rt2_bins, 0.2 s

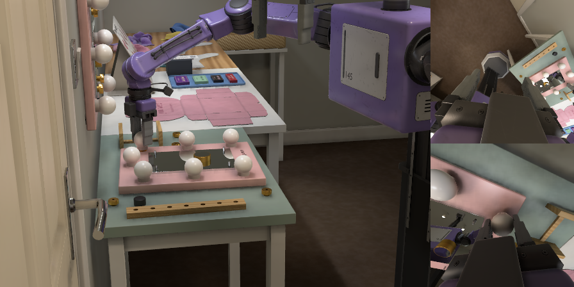R 544 -505 61, 0 0 -100, 33 -94 0, 46. L 420 180 453, 0 0 -100, 46 -89 0, 94. Base. Camera 968 1364 662, -31 -90 -31, -94 33 -2

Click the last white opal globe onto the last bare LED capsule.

0 128 128 127 128 128 128 157 128 128 128 128 128 128 0 128 128 128
